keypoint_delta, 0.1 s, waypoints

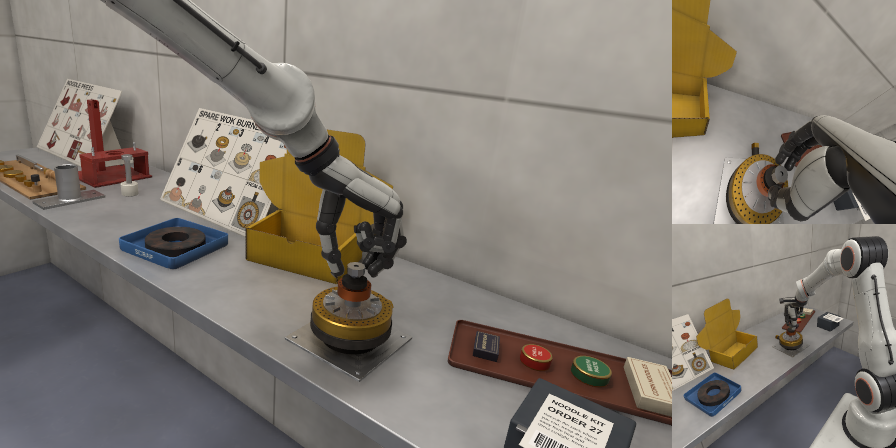R 55 338 708, 1 100 0, 94 -1 34, 37, tips 21 37 176, 33 96 178, 9 96 178, -14 57 94, -30 56 84. Camera 1285, 3 36 93, 100 -7 0

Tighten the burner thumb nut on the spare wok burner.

R501499499499501495504500506t500500500i500500500m500500500r500500500l499501498
